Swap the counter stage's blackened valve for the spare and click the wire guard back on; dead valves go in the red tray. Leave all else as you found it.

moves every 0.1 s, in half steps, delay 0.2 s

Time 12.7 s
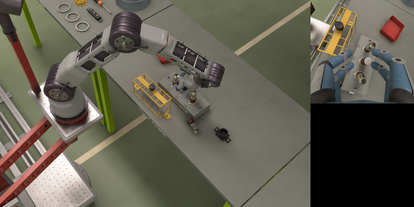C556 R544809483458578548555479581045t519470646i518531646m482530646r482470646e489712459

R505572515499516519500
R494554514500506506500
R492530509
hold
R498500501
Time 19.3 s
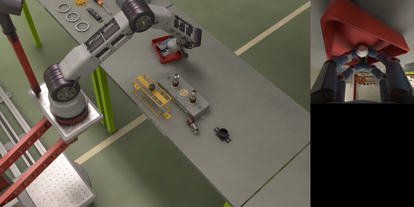C556 R523840564447574541438500421022t519481645i518520645m482505641r482495640e493730506

Ri498453469
Rt500518493i499473489m500483491r500517491
Rt500501500i500499500m500499500r500501500
R500500500t500499500i500500501m500501500r500499500
Ri500500499
R498486501t500500499i500500499m500500499
R498462501t500500499i500500499r500500499
R501430496498502501500t500496500i500504500m500504500r500496500
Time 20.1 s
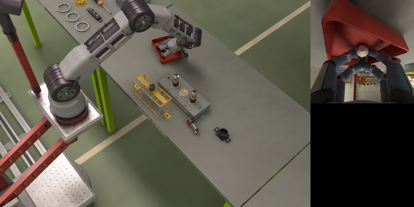C556 R523839564447574541438500421027t518479646i518522646m482507642r482493641e493730506

R506408484498502499500t500490500i500509500m500516503r500484503
R511400459495504497500t500486501i500512501m500522505r500478505
R519412432492506494500i500510500m500522504r500478504
R526432406488508493500i500505501m500515503r500485503
R532454390485508492500t500499500i500502500m500508501r500492501
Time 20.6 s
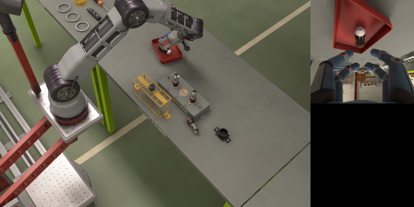C556 R524822561449576541437499422044t518470646i518530646m482519644r482481644e487719501

R534474379483510491500
R536486372482510489500m500502500
R536492370484512488500r500499500
R536492370484512488500
R536492370484512488500
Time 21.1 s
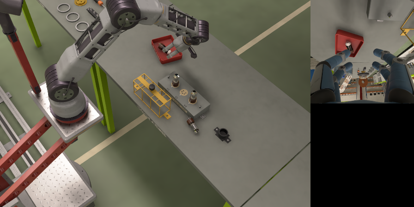C556 R532811535458583536431496428055t518464646i518535646m482534647r482466646e481708486

R536492372484512488500
R536494372484512488500
R536494372484512488500
R536492370483512486500
R536492370485514486500
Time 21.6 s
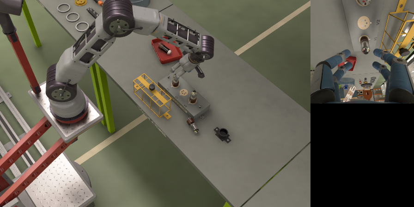C556 R541809501471591528423494437055t518464646i518535646m482535647r482465646e478704472

R537498374485514486500
R538510376486512488500
R533530388488510487500
R529556401490510488500
R521580425491508492500
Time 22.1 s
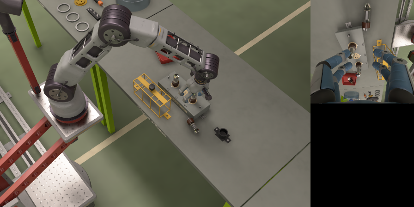C556 R552808465485597518415497448055t518464646i518535646m482535647r482465646e478703460

R514596450494506494500
R508594472
R504578486497502497500
R501552498
R499522502
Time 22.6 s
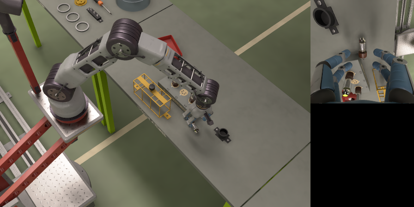C556 R558828447493599513411500454055t518464646i518535646m482535647r482465646e486711452

hold
R500500500
hold
R500508500t500503500i500497500m500496500r500503500
R500522500t500507500i500493500m500493500r500507500
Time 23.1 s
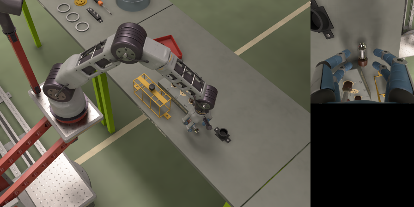C556 R558835446494599512411500454055t518464646i518535646m482535647r482465646e489713451

R498534501501498502500t500509500i500490500m500490500r500510500
R498536501t500511500i500488500m500489500r500512500
R500526500t500511500i500488500m500489500r500512500
R500514500t500503500i500494499m500494499r500506499
Rt500514495i500479492m500478491r500521492
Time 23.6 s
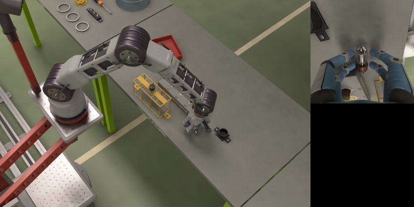C556 R557841446493599512412500453033t518476646i518524647m482524647r482476647e492716451

Rt500526488i500463480m500462479r500537480
Rt500534481i500455470m500453469r500547469
Ri500456471m500455471
Rt500527486i500462478m500462478r500539477
R502488499501496496500t500522490i500468484m500468484r500533483
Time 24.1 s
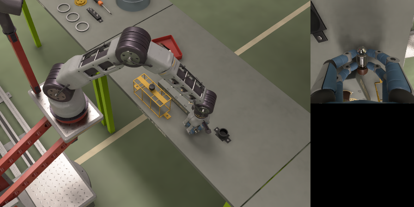C556 R557842446493599513412500453022t519481645i518518645m482518645r482481645e492717451

R506466498503490489500
R515452495510478476500
R524458491516462462500t500525488i500463480m500463479r500537479
R532468488515454452500t500528485i500459475m500458474r500540475
R530474489512456448500t500531483i500455471m500455470r500544471
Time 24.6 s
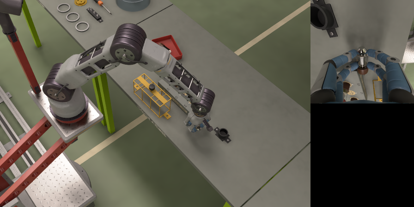C556 R560836446503599517418512443022t519481645i518519645m482519646r482482645e488713450

R528480487508460452500
R526484488506462452500i500456471
R524488491504464453500
R522488489503466453500
R524490491498468452500
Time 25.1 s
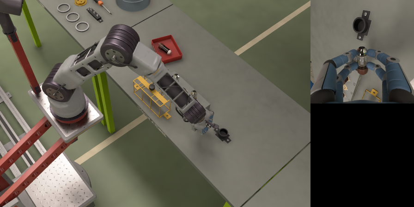C556 R568830444535588533458546422021t519481645i518519645m482518645r482482645e482709444

R526490488495468449500
R528490489494468445500
R528492489492470440500
R533490490489470435500
R536492487484472427500
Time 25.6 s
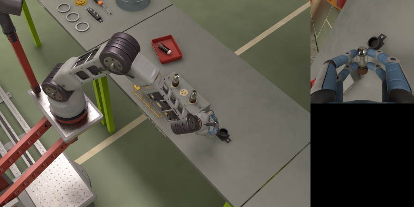C556 R576827442559567545505553415021t519481645i518519645m482518645r482482645e482711437

R538494488481474422500
R540498488476478415500
R538504488478484419500
R530518489483492438500
R517520495490496461500
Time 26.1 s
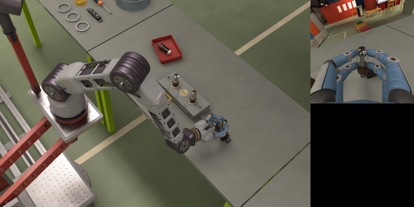C556 R586824439580527553550518415021t519481645i518519645m482518645r482482645e490723428

R508512500495498483500t500529484i500458473m500457472r500542473
R502502501498500494500t500523489i500465481m500464481r500535481
Rt500521490i500467483m500467483r500532483
hold
hold
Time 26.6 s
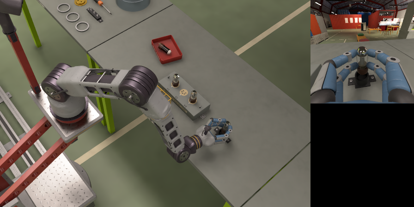C556 R590826438584511554554500416022t519481645i518519645m482519646r482482645e497735423

hold
R496502501
R494502502501500502500
R496506501
R500508500
R500512500
R500512500
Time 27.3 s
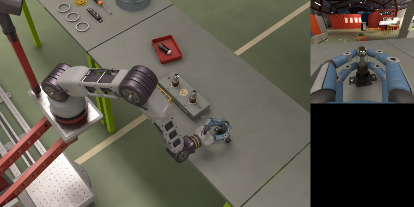C556 R589826438584511554554500416022t519481645i518519645m482519646r482482645e497735423

R500512500
R500512500
R500512500
R500512500
R500512500
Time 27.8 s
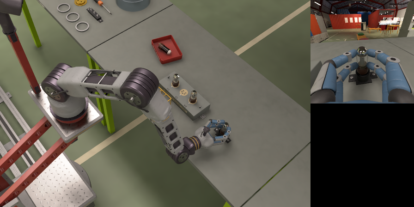C556 R589830438584511554554500416022t519481645i518519645m482519646r482482645e498738423

R500512500
R500510500
hold
R500502500
Rt499523490i501465482m501464481r501535481
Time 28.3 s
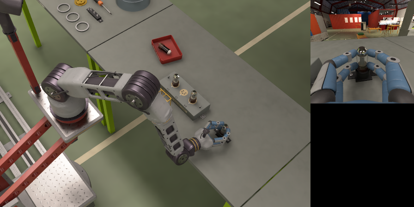C556 R589833438584511554554500416022t519481645i518519645m482519646r482482645e500740422

Rr501535481
Rt500518492i500472487m500472487r500527487
Rt500506498i500491497m500491497r500509497
R500500500t501500500i500501500m500501500r500500501
Rt500499500r500499500
hold
Rt500499500i500500499m500500499
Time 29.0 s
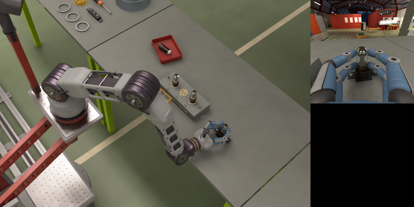C556 R589833438584511554554500416025t519479646i518521646m482520646r482480646e500740422

R500500500499498502500t500497500i500502500m500503500r500498500
R499498498493490511500t500492500i500508500m500509500r500491500
R499496496485482519500t500488501i500513501m500515501r500485500
R500492494476472530500t500491501i500511501m500512501r500489501
R502492491468464539500i500506501m500506501
R503488489460460539500m500501500
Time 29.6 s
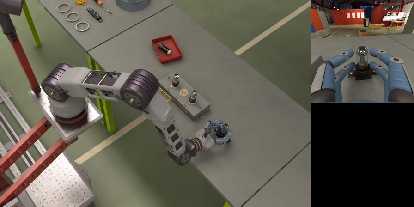C556 R588833438579520558560500420041t519471646i518528646m482528646r482472646e498738422

R505488490455458539500
R508486491450456536500
R508486493447454533500
R509486495444452528500
R510488497440448524500
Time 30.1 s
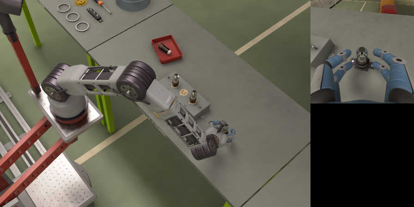C556 R588831436542563565584500446051t519466647i518534647m482534647r482466647e496731426

R513488500437444519500
R512490505435442513500
R511488509437438505500
R509492510444438500500
R507494508460448498500
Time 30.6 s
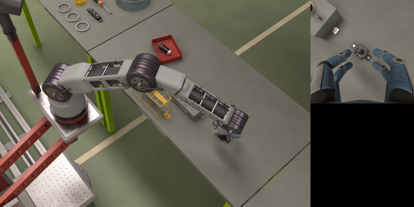C556 R590829434504595531600499490051t519466647i518534647m482534647r482466647e503735439

R504498505474462497500
R501498502487478498500
R499502504
hold
hold
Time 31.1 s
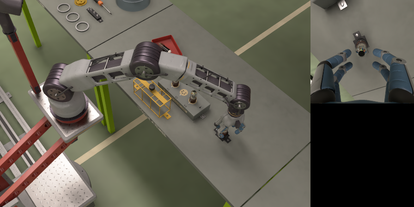C556 R592827434500600500595500530051t519466647i518534647m482534647r482466647e504733449

hold
Ri500499500r500501500
R500506500502492501500t500504500i500496500m500496500r500504500
R499512502502486501500t500507500i500492500m500493500r500508500
R499512502500488500500t500510500i500490500m500490500r500511500
Rt500511500i500488500m500488500r500512500
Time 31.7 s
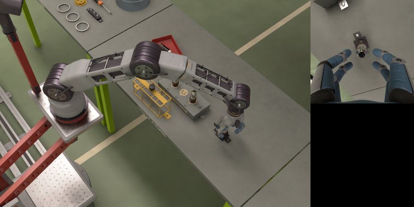C556 R592828434500600500595500533050t519467647i518533647m482534647r482467647e504733449

Rt500511500i500488500m500488500r500512500
Rt500503499i500498499m500497499r500503499
Rt500510496i500484494m500486495r500515494
Rt500523489i500465482m500470484r500531483
Rt500534480i500452468m500457471r500543470
